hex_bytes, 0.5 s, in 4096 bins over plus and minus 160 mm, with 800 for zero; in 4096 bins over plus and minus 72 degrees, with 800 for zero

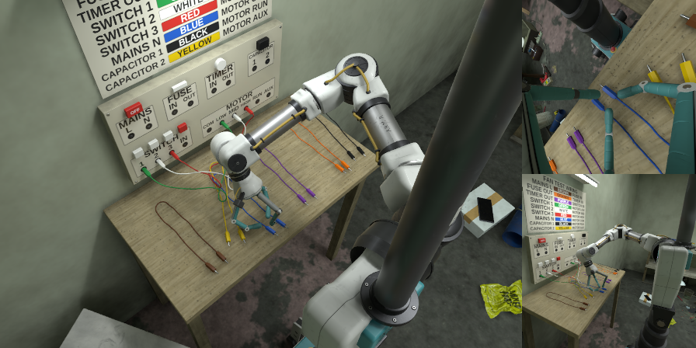R 37 1022 570, 40 86 -32, -66 52 54, 33, tips 0 -23 167, 20 11 167, -20 11 167. Base. Camera 1036, 1 80 60, 100 -1 0

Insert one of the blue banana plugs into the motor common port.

807809995800800800EAE8008808007977B98028657CA802800800800
